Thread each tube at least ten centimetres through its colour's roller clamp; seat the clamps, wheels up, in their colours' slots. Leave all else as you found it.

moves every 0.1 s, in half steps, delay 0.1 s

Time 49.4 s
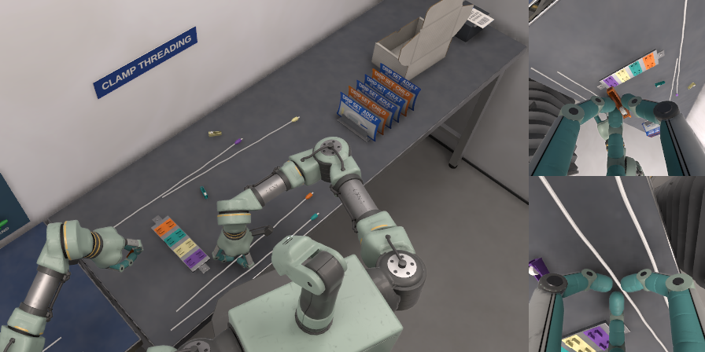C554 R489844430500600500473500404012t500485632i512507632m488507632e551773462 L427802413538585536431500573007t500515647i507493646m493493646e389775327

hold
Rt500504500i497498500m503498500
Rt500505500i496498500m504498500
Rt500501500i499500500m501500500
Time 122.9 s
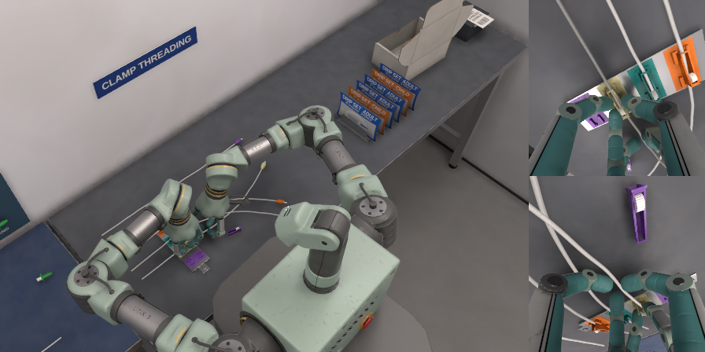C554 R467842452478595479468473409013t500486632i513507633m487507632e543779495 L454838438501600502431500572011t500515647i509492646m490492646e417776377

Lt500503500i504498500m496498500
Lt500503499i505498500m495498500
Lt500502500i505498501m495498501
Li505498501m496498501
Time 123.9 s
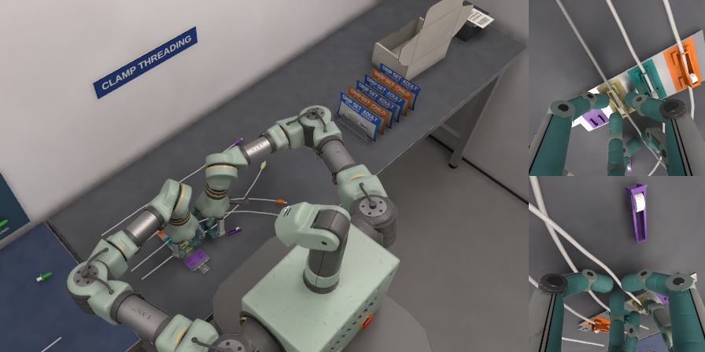C554 R467842452478595479468473409013t500486632i513507633m487507632e543779495 L454838438501600501431500572023t500520647i515489645m485489646e417776377

R521478519 Li501499501
R534462537 Lm499499501
R544452548 L502498498
R544444562502500498500 L502484498
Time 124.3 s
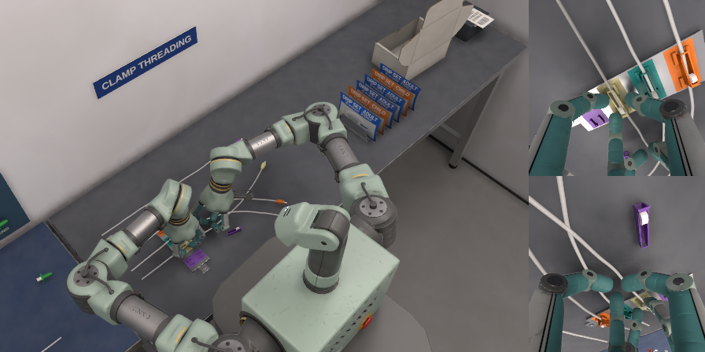C554 R472837458478595480468473409013t500486632i513507633m487507632e549776497 L454838438501600501431500572023t500520647i515489645m484489646e417776377

R535444571505500495500 L506470499i500499501
R497454583513500490500 L521454507500504500500i499500501m500501500
R456466592518500487500 L545452515500510502500i500501500
R421478593524498482500 L577466528500516502500i500502500
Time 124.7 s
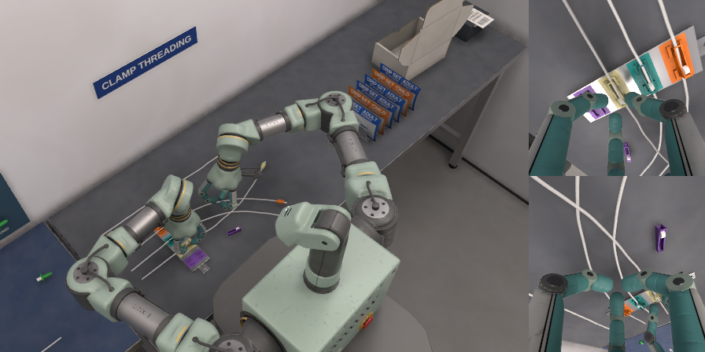C554 R475829470482597484467478408013t500486632i513507633m487507632e554769499 L456833438501600501432500573023t500520647i516488647m484489646e417774378

R409484593525498482500 L599486537498522502500i501502500m500501500
R416488582525500482500 L614500543498524500500i501501500
R428488568522500486500 L614504543498524500500
R447490549517500489500 L603502539500522500500
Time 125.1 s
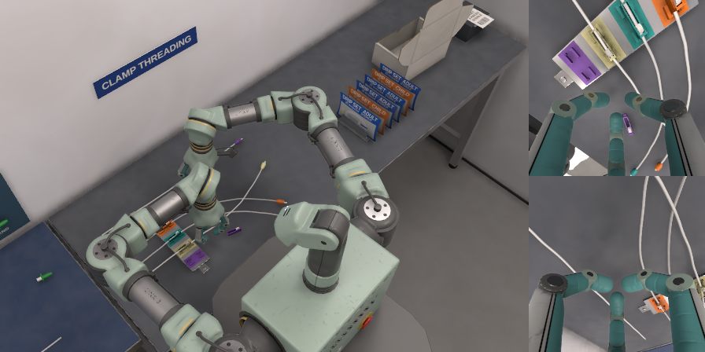C554 R460827486493600497466494406013t500486632i513507633m487507632e537762495 L472831445500600500441500581023t500520647i516490646m484490646e425771390

R465492532513500494500 L586502531500518500500
R482494515508500497500 L560500521502514500500
L538500512502510500500m499500500
L521500505
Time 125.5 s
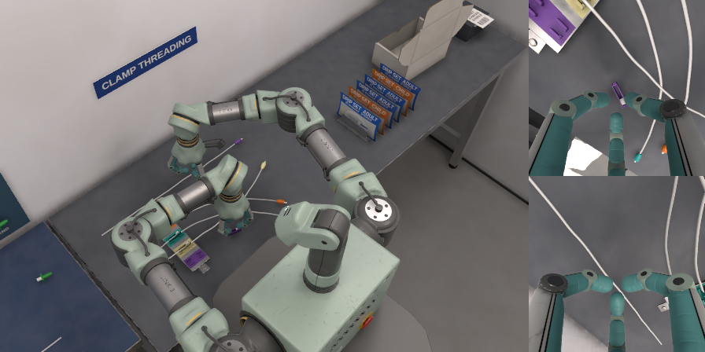C554 R455826493497600503467502406013t500486632i513507633m487507632e527759491 L487831451500600500450500587023t500520647i517490646m484490646e437771401

L510498500500502500500
hold
hold
L497510496500504500500
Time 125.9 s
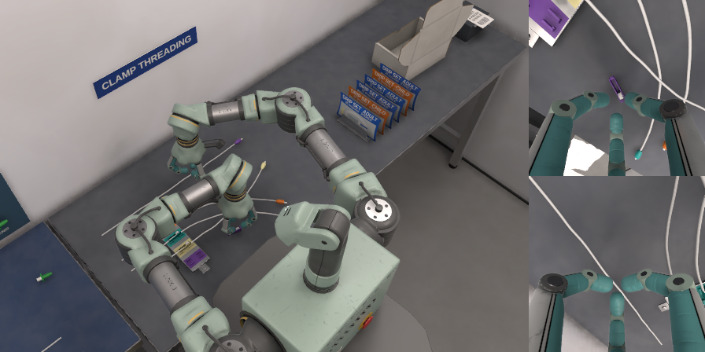C554 R454826493497600503467502406013t500486632i513507633m487507632e527759491 L488831451500600500452500588023t500520647i517490646m483490646e439771402

L497522496500508500500
L497534496500508500500
L497534496
L499530496
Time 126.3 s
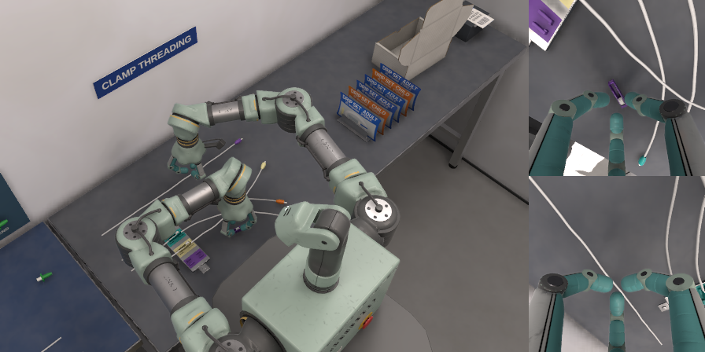C554 R454826492496600503467502406013t500486632i513507633m487507632e527759491 L488836451500600500455500589023t500520647i517490646m483490646e439773402

L500524498
hold
L500506498
hold
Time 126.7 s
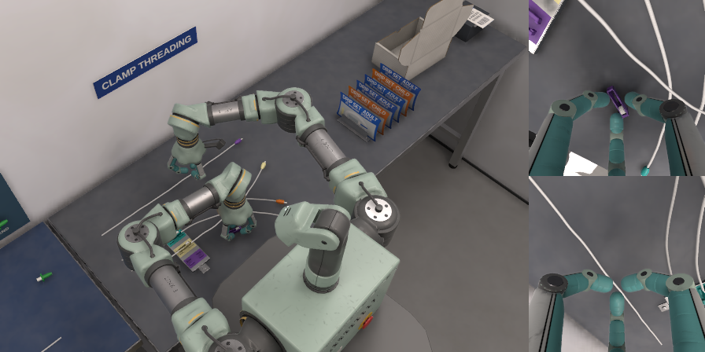C554 R454826492496600503467502406013t500486632i513507633m487507632e527759491 L488840451500600500455500589023t500520647i517490646m483490646e439776401

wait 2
Lt500495500i497502500m503502500
Lt500494500i496502500m504503500
Lt500494500i496502500
Lt500494500i496502500m504503500
